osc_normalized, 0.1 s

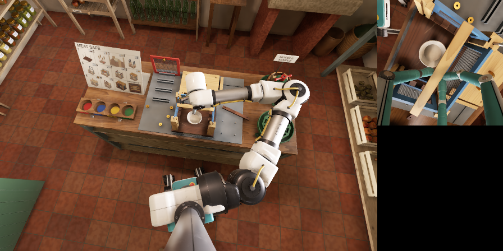R 484 -148 207, 16 -7 -99, 92 -34 17, 13, tips 0 -19 199, 5 8 196, -5 8 196. Base. Camera 55 -19 1070, 35 -7 -93, -21 -98 0

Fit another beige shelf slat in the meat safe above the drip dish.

[0.002, 0.000, -0.007, 0.009, 0.006, 0.000, 1.00, 0.000, 0.000, 0.000, 0.006, 0.006, 0.001, -0.006, 0.006, 0.001, 0.000, 0.000, 0.000]
